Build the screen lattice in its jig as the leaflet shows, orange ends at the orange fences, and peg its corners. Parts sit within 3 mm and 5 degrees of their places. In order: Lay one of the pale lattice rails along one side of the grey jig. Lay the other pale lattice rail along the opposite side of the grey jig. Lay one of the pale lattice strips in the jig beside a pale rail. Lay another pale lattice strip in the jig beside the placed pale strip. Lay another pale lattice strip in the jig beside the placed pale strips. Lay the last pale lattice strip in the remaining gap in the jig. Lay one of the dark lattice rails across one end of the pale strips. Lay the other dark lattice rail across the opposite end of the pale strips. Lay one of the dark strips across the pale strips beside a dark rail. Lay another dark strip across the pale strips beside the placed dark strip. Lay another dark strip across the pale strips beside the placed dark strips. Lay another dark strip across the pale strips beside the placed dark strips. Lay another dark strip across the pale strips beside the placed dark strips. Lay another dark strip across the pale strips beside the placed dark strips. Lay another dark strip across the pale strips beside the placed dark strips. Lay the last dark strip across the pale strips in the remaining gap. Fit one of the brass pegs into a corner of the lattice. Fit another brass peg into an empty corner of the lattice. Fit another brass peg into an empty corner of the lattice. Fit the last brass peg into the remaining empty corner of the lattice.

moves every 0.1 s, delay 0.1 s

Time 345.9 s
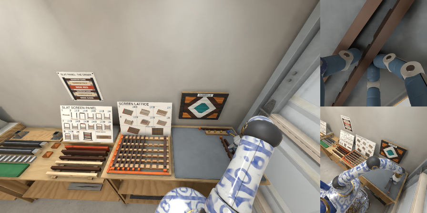C536 R636678358500600501600500508012t500474647i507504647m493504648e588571309

Rt500505500
Rt500503499i493496496m508496496
Rt500511495i482490488m518490488
Rt500519490i473485479m527485479
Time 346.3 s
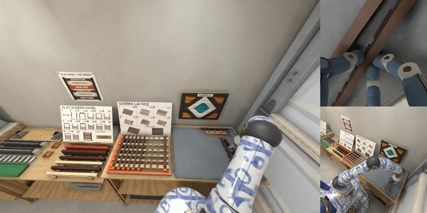C536 R636678358500600501600500508008t500478647i506503648m494503648e588571309

R500499500t500521489i471484475m529484475
R500495500t500521489m529484475
R500489500i471485476
R499475499
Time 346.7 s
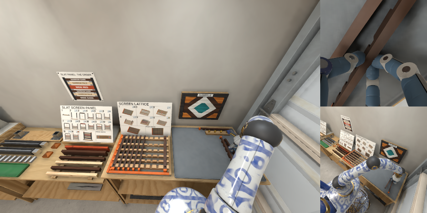C536 R636677358500600501600500508005t500479646i505501647m495501647e588570309

R497463499
R487461500
R474468501
R456479502499501500500
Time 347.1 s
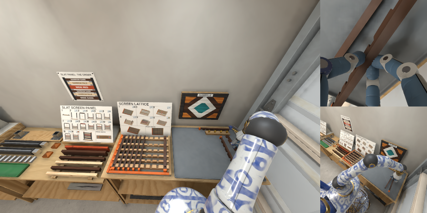C536 R634665358500600501600500508005t500479646i505501647m495501647e584564306

R442491502e470475491
R433498502499502501500
R432499501499502501500
R430500502
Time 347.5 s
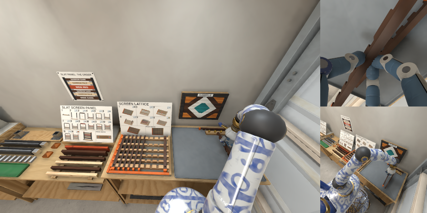C536 R612659359500600500600500506005t500479646i505501647m495501647e571553302

R430500502499501500500
R431500502499502500500
R431500502
R430500502499501501500
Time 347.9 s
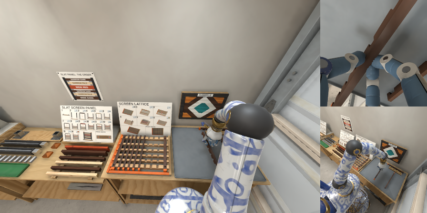C536 R579659359501600499600499504005t500479645i505501647m495501647e554546299

R430500502499501501500
R431500502499502501500
R431500502
R431499502499501500500
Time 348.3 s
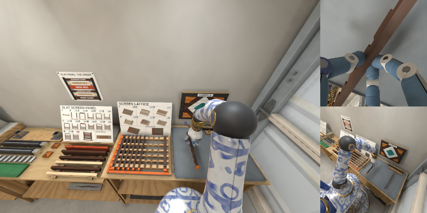C536 R553659360501600498600499502005t500479645i505501647m495501647e545544299

R430499502499501500500
R431500502499502501500
R432500502499502501500
R431500502e476508508
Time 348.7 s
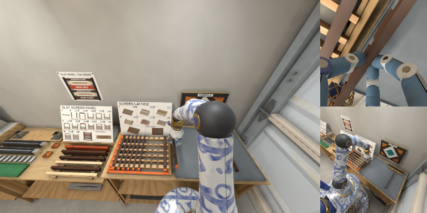C536 R524659360502600497600498500005t500479645i505501647m495501647e534545300

R432499502500501500500e476510509
R433501502500502500500
R439504502
R453511502500501501500
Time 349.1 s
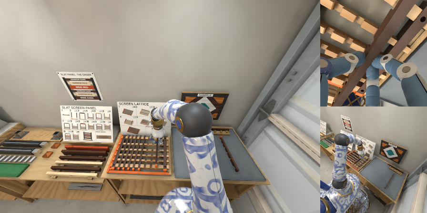C536 R496659361502600496600498498005t500479645i505501647m495501647e523550304

R470517501
R486516500500500501500
R495510500
R500504500
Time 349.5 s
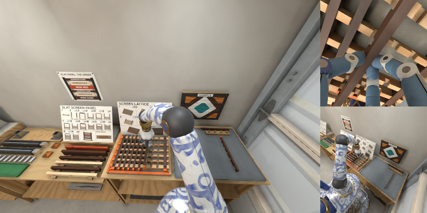C536 R481665361502600495600498497005t500479645i505501647m495501647e515555308

hold
hold
hold
R500500501501500499500
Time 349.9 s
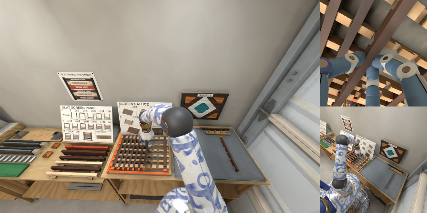C536 R481666361502600495600498497005t500479645i505501647m495501647e515556308

R500502501502500498500
R500503501502500497500
R501504501
R501504501
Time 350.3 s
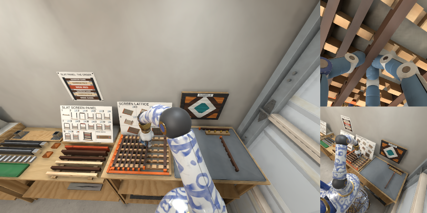C536 R481667362505600497600495497005t500479645i505501647m495501647e514556308

R501505500
R500505500
R500504500
R500504500
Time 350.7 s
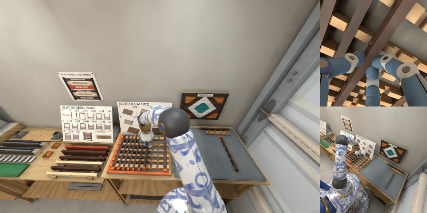C536 R481669362505600497600495497005t500479645i505501647m495501647e513557309

R500504500
R500505500
R500505500
R500505499
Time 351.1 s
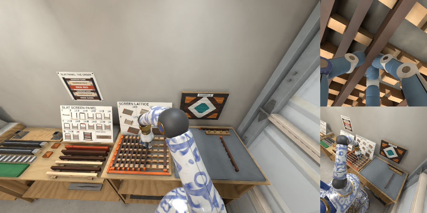C536 R481672362505600497600495497005t500479645i505501647m495501647e512558310

R501504499
R501503500
hold
hold
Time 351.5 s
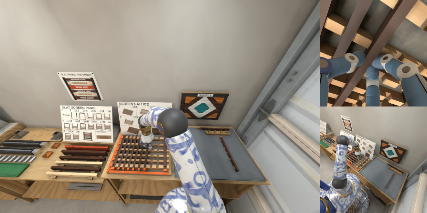C536 R481673362505600497600495497005t500479645i505501647m495501647e512559310

hold
Rt500493500i502503500m498503500
Rt500490500
Rt500489499
Rt500495500
Rt500502501
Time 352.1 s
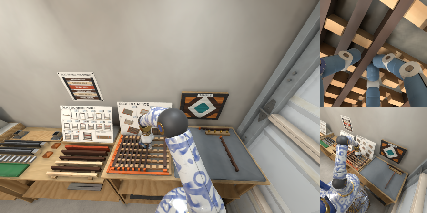C536 R481673362505600497600495497016t500469645i507504647m492504647e512559310

Rt500505501
Rt500504501
hold
hold
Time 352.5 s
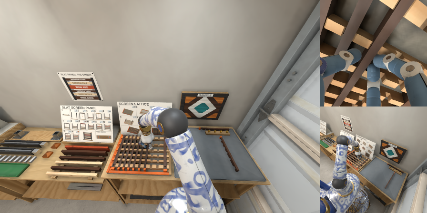C536 R481673362505600497600495497013t500473646i507504647m492504647e512559310

hold
R501496500
R501490500
R501484499
R503481499
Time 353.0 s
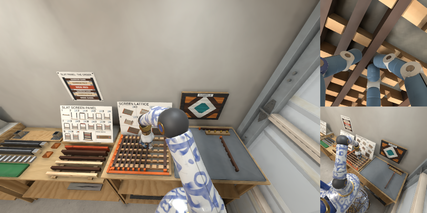C536 R482670362505600498600495497013t500474646i507504647m492504647e513557308

R511486499
R522494498
R539498497
R555499496
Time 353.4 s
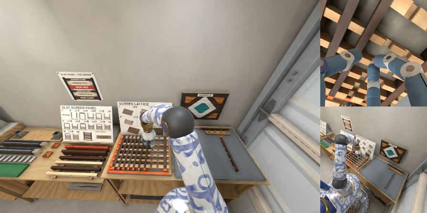C536 R486666362505600498600495497013t500474646i507504647m492504647e516554306

R565499495500500501500
R567500495
R568500494
R567500494500500500500e531492494
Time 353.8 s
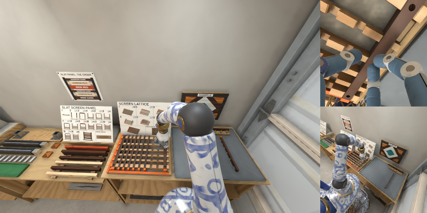C536 R515665360503600498600497497013t500474646i507504647m492504647e530547302

R568500495
R568500495500501500500
R567499495
R568499494500500500500
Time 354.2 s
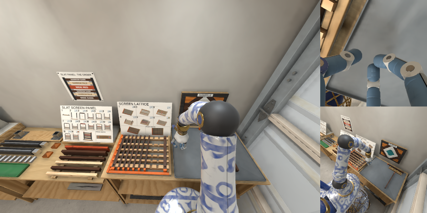C536 R540666358502600499600498497013t500474646i507504647m492504647e540545301

R569500494
R568500495500500500500
R567500495
R567500495500501500500
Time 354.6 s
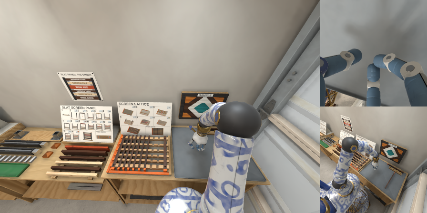C536 R572665355501600499600499497013t500474646i507504647m492504647e555546300

R568500494
R568500494501500500500e534511500
R568501494501500500500
R567504494
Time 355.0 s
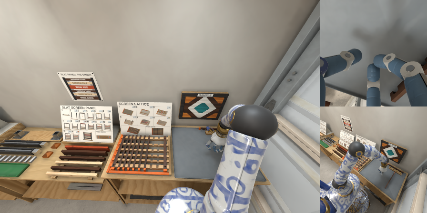C536 R597665354500600499600500496013t500474646i507504647m492504647e565550301

R560511495500500500500
R552517496
R535515498
R518510499
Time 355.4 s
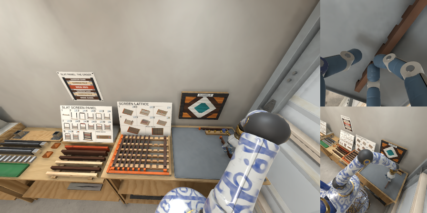C536 R624671351499600499600501496013t500474646i507504647m492504647e581560304

hold
R501501500
hold
hold
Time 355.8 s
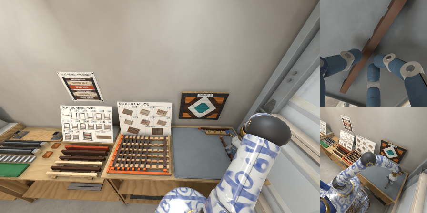C536 R627672351499600500600501496013t500474646i507504647m492504647e582561304

R500502500
R500506500
R500510500
R499511500
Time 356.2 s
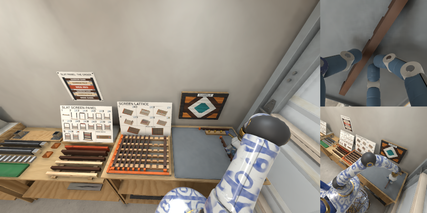C536 R627674351500600500600500496013t500474646i507504647m492504647e582562304

R499510500
R500507500501500500500
R500504500
hold
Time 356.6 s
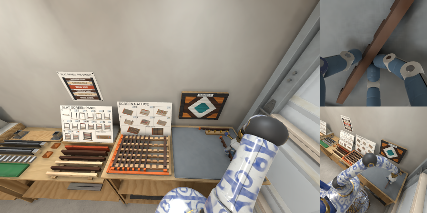C536 R627678351500600501600500496013t500474646i507504647m492504647e584563306

hold
hold
Rt500505500i496498499m504498499
hold
Rt500505500
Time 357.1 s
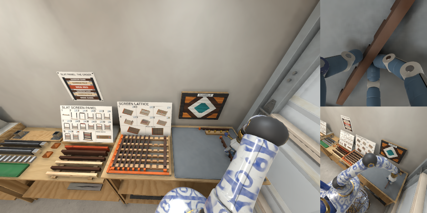C536 R627678351500600501600500496010t500476646i507504647m493504647e584563305

Rt500501500i498499499
Rt500508496i488493492m513493492
Rt500517492i478487483m522487483
Rt500522489i472485477m528484476
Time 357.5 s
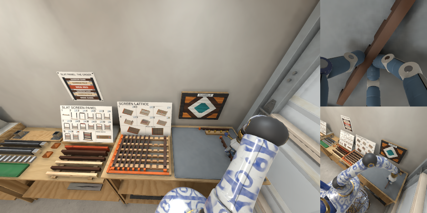C536 R627678351500600501600500496007t500479646i506503647m494503647e584563305

R500499500m527485477
R500495500
R500488500
R500474500
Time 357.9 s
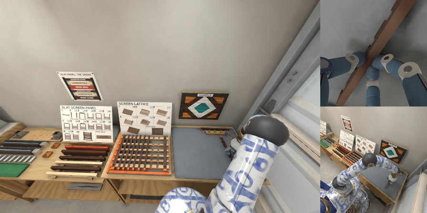C536 R627676351500600501600500496005t500480646i505502646m495502646e583562305

R498462500500499500500
R491462500500495500500
R481470501500488500500
R463483503499477501500
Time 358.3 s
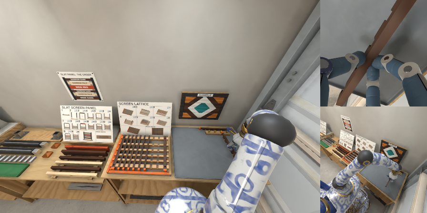C536 R625663351500600501600500501005t500480646i505502646m495502646e579557301

R447494505499466500500
R436499506500459500500
R430500506500456500500e480484488
R430500505500455501500
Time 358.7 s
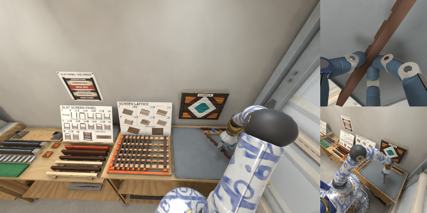C536 R602660353500600501587499549005t500480646i505502646m495502646e570549297

R429500505500454501500
R429500506500455501500
R429500506500455501500
R430500506500456502500
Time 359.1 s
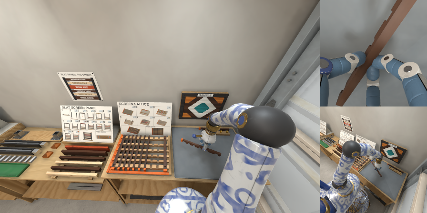C536 R572660355500600502537499593005t500480646i505502646m495502646e562544293

R429500506500455502500
R429500506500455501500
R430500506500455501500
R431500506500456501500
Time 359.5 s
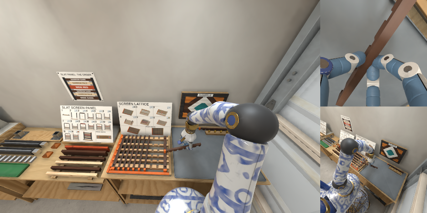C536 R542660357498600501472499596005t500480646i505502646m495502646e555544295

R430500506500456502500
R430500506500455502500e490513523
R429500505500454501500e489517527
R433501505500457501500e485519528
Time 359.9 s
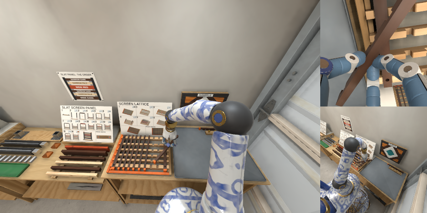C536 R508660360497600499414498551005t500480646i505502646m495502646e548550306

R436503505500460501500
R450510504500469501500
R467515503500479501500
R485514502500489501500
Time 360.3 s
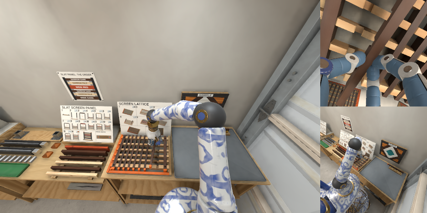C536 R488663361497600497400497510005t500480646i505502646m495502646e542557315

R495510500
R500505500
hold
hold
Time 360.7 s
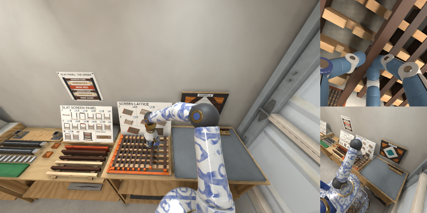C536 R485666362497600496400497503005t500480646i505502646m495502646e540560319

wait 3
R500500499501500499500
R500502499501500498500
R500503499501499498500
R501504500
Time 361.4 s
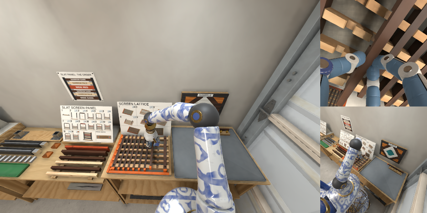C536 R486667361498600497400498503005t500480646i505502646m495502646e539560319

R501505500
R500505500
R500505500
R500505500
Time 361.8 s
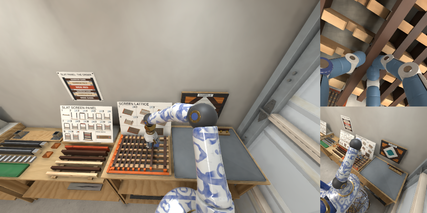C536 R486669361499600498400499502005t500480646i505502646m495502646e538561319

R500505500
R500505500
R500505500
R500505500
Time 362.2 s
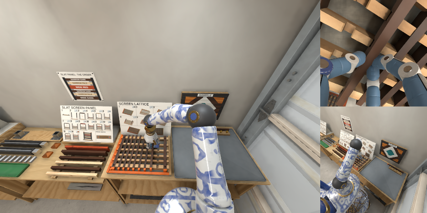C536 R486671361499600498400499503005t500480646i505502646m495502646e538562320

hold
hold
hold
Rt500490500i502502500m498502500
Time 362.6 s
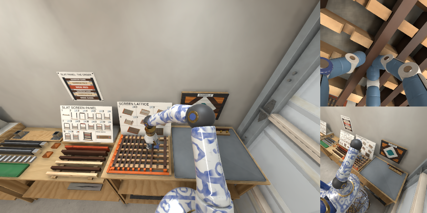C536 R486672361499600498400499503005t500480646i505502646m495502646e538562321

Rt500489499
hold
R500500500t500495500i500501500m500501500
Rt500501501
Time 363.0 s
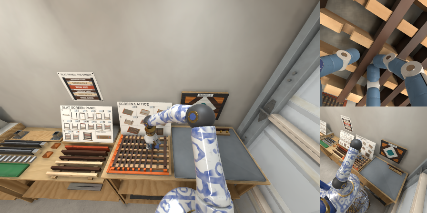C536 R486672361499600498400499503015t500470645i507504646m492504647e538562321

hold
Rt500502501
Rt500501501
hold
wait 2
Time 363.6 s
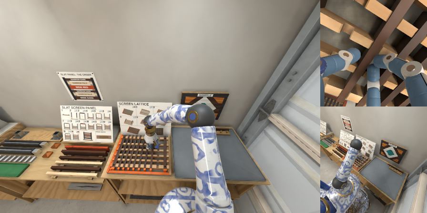C536 R486673361499600498400499503014t500471647i507504646m492504647e538562321

R499495500
R499490500
R500484499
R502480499500501500500
R510486496500505500500
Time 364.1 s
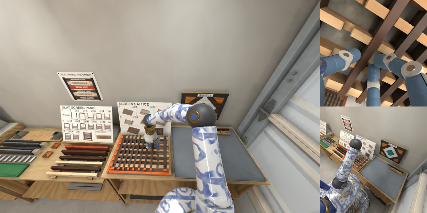C536 R485669361499600498400499503014t500471647i507504646m492504647e538561319

R522494491500509500500
R539498484499516500500
R553499479500521500500
R561499475500525500500
